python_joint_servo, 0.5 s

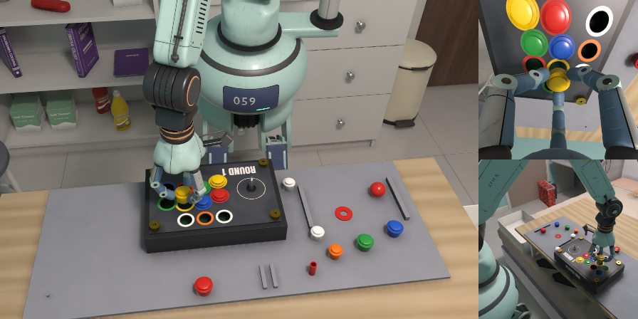R joints 20 31 110 4 32 -6, 427 -160 881, 0 -1 -100, 95 -30 1, 29, tips 0 -22 146, 19 11 146, -20 12 146. Torso joints 283. Base. Camera 1059 -87 1583, -71 4 -70, 5 100 1
arm.servo_j([0.343, 0.535, 1.915, 0.075, 0.566, -0.101])
arm.gripper.move(0.029)
arm.move_thumb(0.000, -0.022, 0.146)
arm.move_index(0.019, 0.011, 0.146)
arm.move_middle(-0.020, 0.012, 0.146)
torso.move(0.283)
base.move(0.000, 0.000, 0.000)

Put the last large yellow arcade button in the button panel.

arm.servo_j([0.337, 0.580, 1.918, 0.078, 0.516, -0.100])
arm.gripper.move(0.014)
arm.move_thumb(0.000, -0.017, 0.144)
arm.move_index(0.011, 0.007, 0.143)
arm.move_middle(-0.013, 0.009, 0.143)
